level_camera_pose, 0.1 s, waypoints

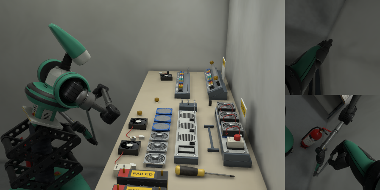R -399 859 2334, -12 95 28, -94 -20 27, 4, tips 15 33 124, 16 60 125, 7 45 63, -10 43 56, -22 42 51. L -391 1121 2546, 57 2 82, -4 -100 5, 29, tips 55 -104 74, 27 -143 97, 4 -153 102, -17 -145 98, -40 -123 85. Base. Camera 1509, 0 31 95, 100 1 0
R400715833488595528406480527004t500500500i500500500m500500500r500500500l500500500 L402780886557502582496400505029t500500500i500500500m500500500r500500500l500500500 B500500500

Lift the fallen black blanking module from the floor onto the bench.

R400713833488595528406480527000t502525490i505474488r500499500l501500501 L402779886557502582496400506029m500501501r500501500 B501500500
